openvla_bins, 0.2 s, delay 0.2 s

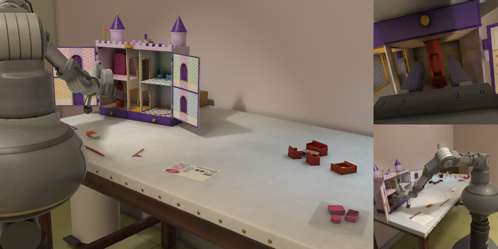R -271 -114 1757, 46 16 87, -86 -14 48, 46. Camera 1165, 1 -97 -26

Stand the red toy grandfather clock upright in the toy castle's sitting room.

115 126 104 128 128 128 125
